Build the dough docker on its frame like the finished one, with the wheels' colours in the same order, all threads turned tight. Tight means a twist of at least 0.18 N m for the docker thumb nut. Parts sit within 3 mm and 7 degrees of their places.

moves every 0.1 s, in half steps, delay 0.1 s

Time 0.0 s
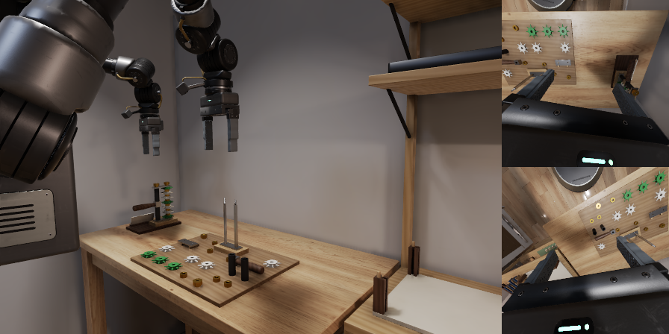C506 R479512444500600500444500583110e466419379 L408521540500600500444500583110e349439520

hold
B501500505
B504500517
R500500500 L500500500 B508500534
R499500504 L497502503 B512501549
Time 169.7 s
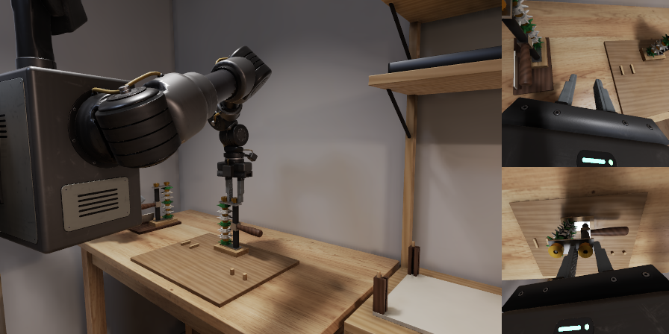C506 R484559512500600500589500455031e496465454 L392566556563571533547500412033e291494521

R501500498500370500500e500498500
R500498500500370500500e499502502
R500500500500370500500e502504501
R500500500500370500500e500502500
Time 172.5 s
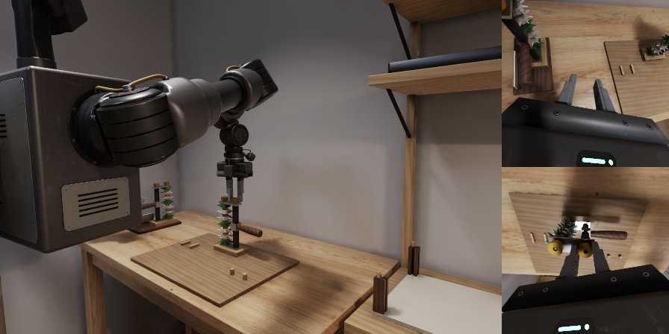C506 R484559512500600500584500446025e500473454 L392566556563571533547500412033e291494521

R498502499500626500500e500502500
R500502500500626500500e500500500
R500502500499624502500e500500500
R500502500499626502500e500500500
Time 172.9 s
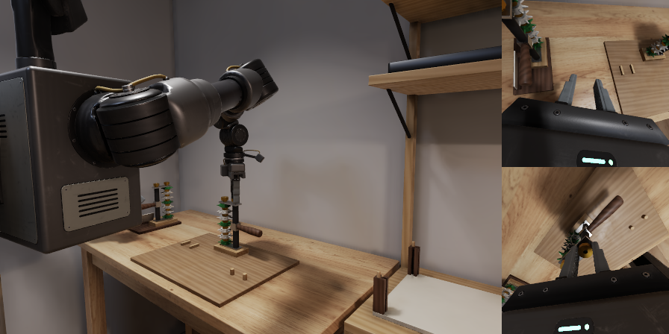C506 R484559512500600500514500401025e500472454 L392566555563571533547500412033e291494521

R500502500500628500500e502506501
R500502500500626500500e499504502
R499502502500626500500e497500501
R499502502500626500500e500502500
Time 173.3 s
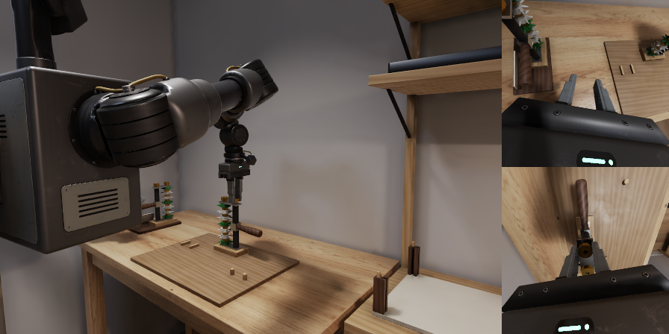C506 R484559512500600500434500425025e500473454 L392566555563571533547500412033e291494521

R499502502500626500500e503504499
R500502500499626502500e502504501
R499502502499626502500e502506501
R499502502500610500506
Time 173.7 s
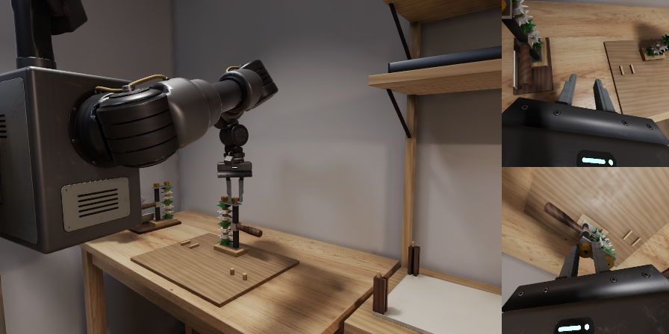C506 R484559512500600500400500502025e500473454 L392566555563571533547500412033e291494521

R500502500500528500500
R500500500500438500500
R502498501502382501500e491470494
R498498499502370501500
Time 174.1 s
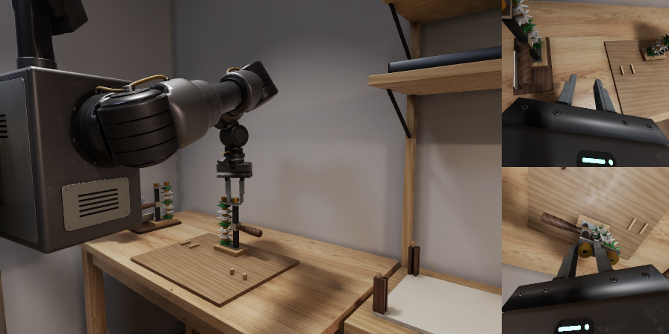C506 R484559512500600500400500505031e500474454 L392566556562571533547500412033e291494521

R499500497500370500500
R499500497500370500500e482468497
R502500501500370500500e486476498
R502498501500370500500
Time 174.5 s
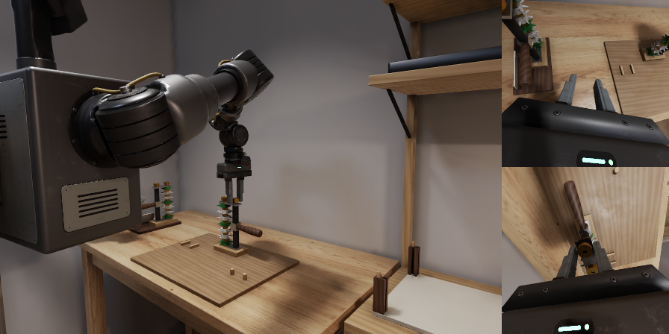C506 R484559512500600500433500426031e497467454 L392566556563571533547500412033e291494521

R500500500500370500500e498496499
R501500498502368501500e503500499
R501500498502370501500e504504500
R500500500500370500500e500502500
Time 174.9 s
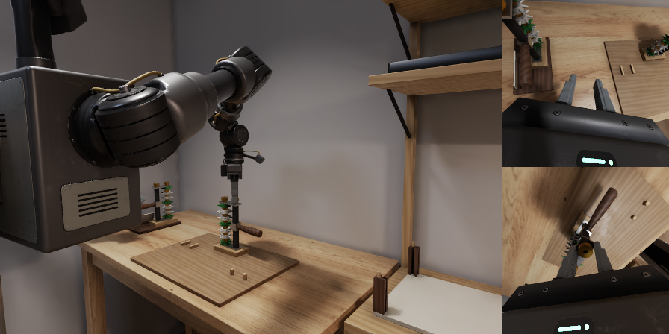C506 R484559512499600500517500401031e496465454 L392566556563571533547500412033e291494521

R500498500501370498500e499502502
R500500500500370500500
R500500500500370500500e498498499
R500500500500368500500e503502499
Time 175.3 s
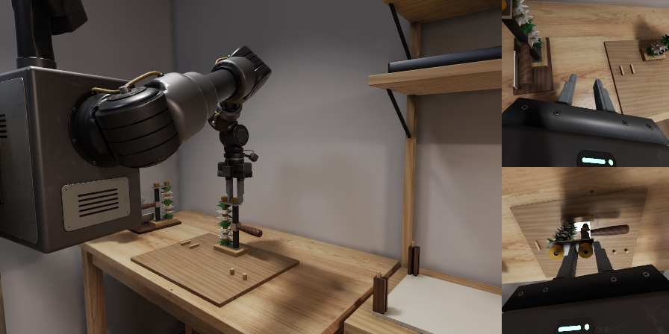C506 R484559512500600500587500450031e495465454 L392566556563571533547500412033e291494521

R500500500502368501500e507506499
R500500500502368501500e501496498
R501500498500370500500e497498501
R501498498500370500500e500498500
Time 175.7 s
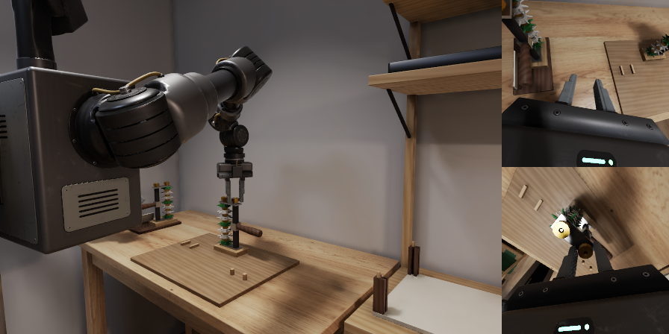C506 R484559512499600500593500537031e496465453 L393566556563571533547500412033e291494521

R500500500500370500500e502504501
R500500500500370500500e500500500
R500500500500370500500e500500500
R500500500500370500500e498498499
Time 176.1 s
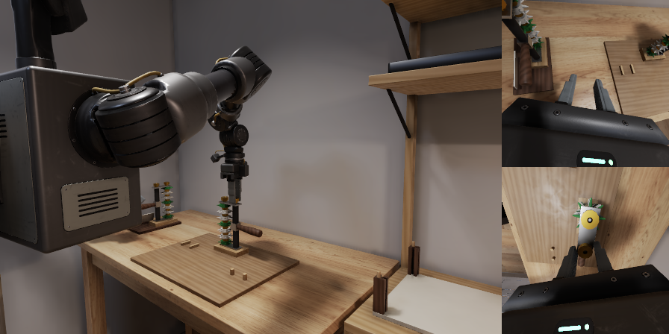C506 R484559512500600500529500596031e496465454 L392566556563571533547500412033e291494521

R500500500500372500500
R500500500500378500500
R501498498500418500500
R501498498500464500500
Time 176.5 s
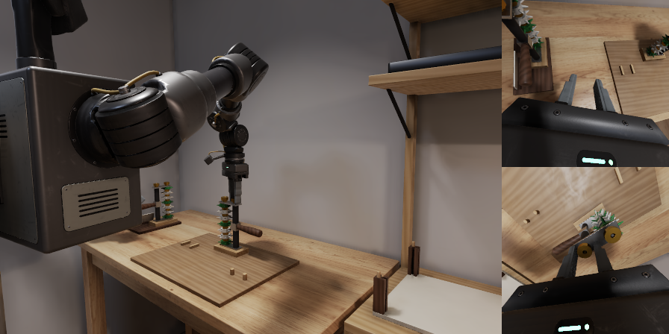C506 R484559512500600500447500585031e494463454 L392566556563571533547500412033e291494521

hold
hold
hold
R500500500500550500491
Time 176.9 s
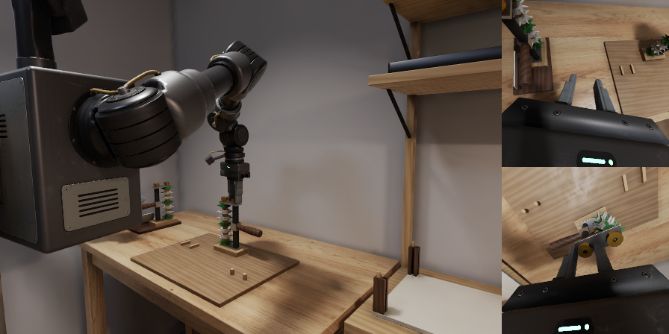C506 R484559512500600500441500581031e493462453 L392566556563571533547500412033e291494521

R498500499500600500500
R500502500500628500500
R500502500500630500500
R500502500500630500500
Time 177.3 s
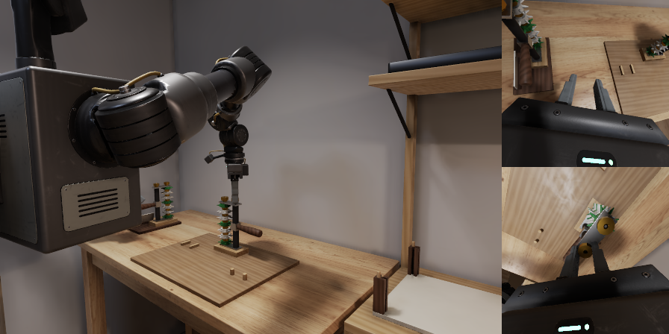C506 R484559512500600500502500600024e496465454 L392566555563571533547500412033e291494521

R500502500500630500500
R500502500500630500500
R500502500500632500500e513522499
R500502500500632500500e506512500
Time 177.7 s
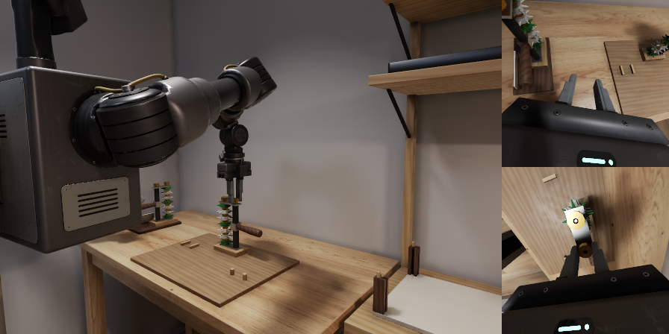C506 R484559512500600500579500561024e499471454 L392566556563571533547500412033e291494521

R500502500500630500500e503504499
R500502500500630500500e500500500
R500502500500632500500e503500497
R500502500500630500500e502504501
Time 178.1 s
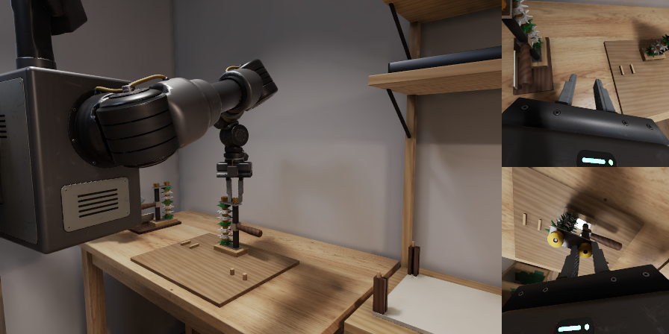C506 R484559512500600500597500476024e500473454 L392566555563571533547500412033e291494521

R500502500500630500500e500502500
R500502500500630500500e500500500
R500502500500630500500e499502502
R500502500500630500500e499502502
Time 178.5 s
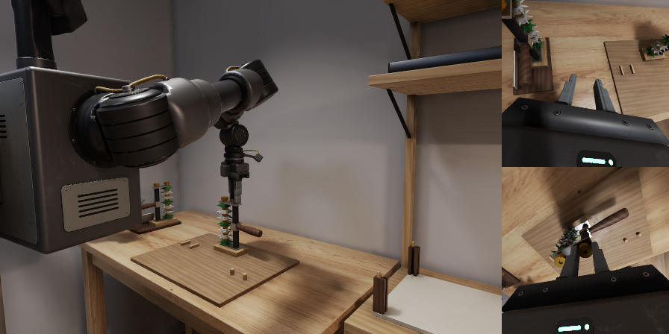C506 R484559512500600500543500410024e500473454 L392565555563571533547500412033e291494521

R500502500500630500500e500500500
R500502500500630500500e500502500
R500502500500632500500e500502500
R500502500499632502500e500500500
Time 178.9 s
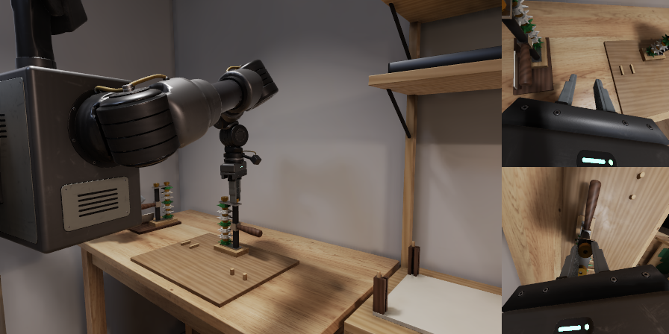C506 R484559512500600500456500410024e500473454 L392566555563571533547500412033e291494521

R500502500499630502500e502504501
R500502500500630500500e500500500
R500502500500632500500e500500500
R499502502500632500500
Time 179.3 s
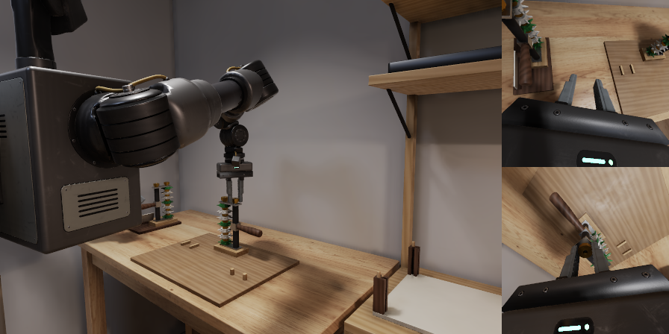C506 R484559512500600500403500478024e500473454 L392566555563571533547500412033e291494521

R499502502500614500507e502506501
R500502500500532500500
R500502500500438500500e488474497
R500500500500382500500
